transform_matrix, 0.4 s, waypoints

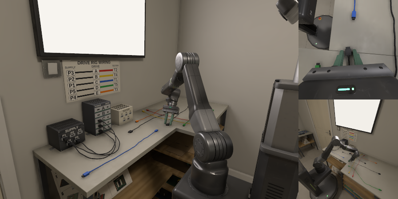R 438 -310 15, -9 50 -86, 99 17 0, 29. Base. Camera -85 652 459, 56 -79 -25, -81 -59 2
matrix: -0.144 0.986 -0.086 0.438 0.851 0.167 0.497 -0.310 0.505 -0.001 -0.863 0.015; gripper: 0.029
base: 0.000 0.000 0.000

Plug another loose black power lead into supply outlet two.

matrix: -0.143 0.986 -0.086 0.438 0.851 0.167 0.498 -0.310 0.505 -0.002 -0.863 0.017; gripper: 0.000
